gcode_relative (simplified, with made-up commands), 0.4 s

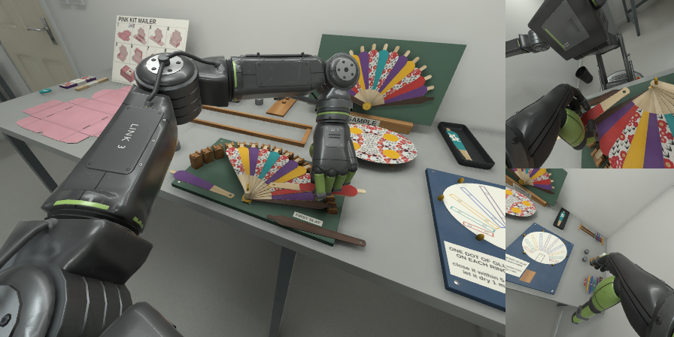R 441 -387 1161, 0 0 -100, 100 0 0, 96, tips 15 -12 123, 21 106 124, 4 106 125, -13 107 122, -28 104 102. L 432 132 921, -2 -1 -100, 87 49 -2, 10, tips 17 -28 106, 18 -63 107, 6 -43 69, -10 -41 62, -21 -40 56. Base. Head 35 40. Camera 92 47 1253, 63 45 -64, 58 -82 0

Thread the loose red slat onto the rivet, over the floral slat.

T1 G91 G1 X-0.2 Y0.5 Z0.3
T2 G91 G1 X-6.4 Y53.0 Z17.4 A1.2 B-2.2 C32.2 S9.1
